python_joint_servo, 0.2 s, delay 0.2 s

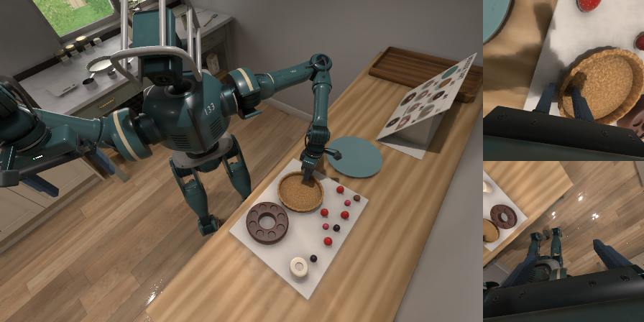R joints -4 136 43 96 -36 110 -143, 311 -277 469, 0 0 -100, 0 -100 0, 110. L joints 93 95 -113 129 -100 64 -110, 312 357 31, 11 -14 -98, 57 -80 18, 34. Torso joints 415. Base. Camera 698 -22 833, -58 16 -80, 40 91 -11
right.servo_j([-0.072, 2.380, 0.746, 1.679, -0.628, 1.912, -2.502])
right.gripper.move(0.110)
left.servo_j([1.622, 1.650, -1.979, 2.244, -1.745, 1.121, -1.916])
left.gripper.move(0.034)
torso.move(0.415)
base.move(0.000, 0.000, 0.000)

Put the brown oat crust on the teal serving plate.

left.gripper.move(0.000)
